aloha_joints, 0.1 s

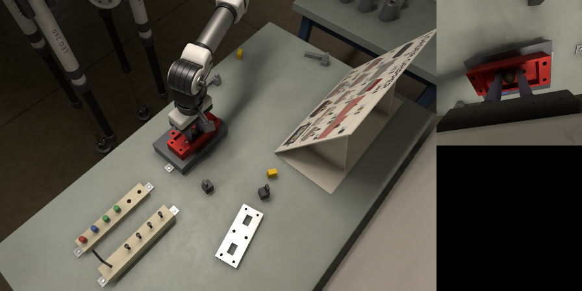R joints -48 95 94 122 87 85 107, 636 -88 72, -2 1 -100, -1 -100 -1, 30. Torso joints 671. Base. Camera 1019 -389 823, -35 36 -87, 74 67 -2
[-0.842, 1.658, 1.634, 2.131, 1.511, 1.483, 1.864, 0.27, 0.671, 0.000, 0.000, 0.000]

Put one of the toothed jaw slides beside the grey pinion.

[-0.844, 1.672, 1.611, 2.129, 1.487, 1.496, 1.868, 0.27, 0.671, 0.000, 0.000, 0.000]
